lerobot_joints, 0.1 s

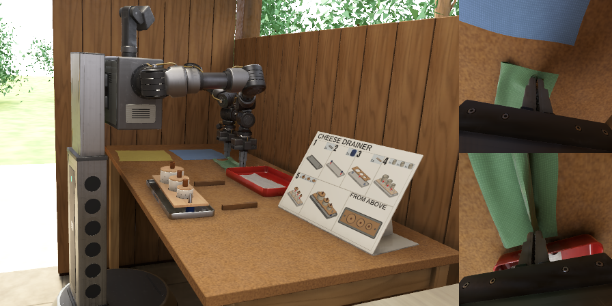R joints 96 12 -119 88 -62 7 -97, 549 -129 37, 0 0 -100, 99 -13 0, 2. L joints 96 3 -122 72 -61 16 64, 590 87 38, 0 0 -100, 99 -13 0, 2. Torso joints 713. Base. Camera -469 -1709 458, 50 84 -19, 86 -50 6
{"right_j1.pos": 96.4, "right_j2.pos": 12.5, "right_j3.pos": -119.1, "right_j4.pos": 87.9, "right_j5.pos": -62.4, "right_j6.pos": 7.2, "right_j7.pos": -97.2, "right_grip.pos": 2, "left_j1.pos": 96.1, "left_j2.pos": 2.7, "left_j3.pos": -122.4, "left_j4.pos": 71.6, "left_j5.pos": -61.1, "left_j6.pos": 15.7, "left_j7.pos": 63.7, "left_grip.pos": 2, "t1.pos": 712.9, "forward.pos": 0.0, "left.pos": 0.0, "turn_left.pos": 0.0}

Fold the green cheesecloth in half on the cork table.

{"right_j1.pos": 96.5, "right_j2.pos": 12.6, "right_j3.pos": -119.0, "right_j4.pos": 88.2, "right_j5.pos": -62.5, "right_j6.pos": 7.2, "right_j7.pos": -97.1, "right_grip.pos": 13, "left_j1.pos": 96.0, "left_j2.pos": 2.7, "left_j3.pos": -122.5, "left_j4.pos": 71.3, "left_j5.pos": -61.1, "left_j6.pos": 15.8, "left_j7.pos": 63.5, "left_grip.pos": 13, "t1.pos": 712.9, "forward.pos": 0.0, "left.pos": 0.0, "turn_left.pos": 0.0}
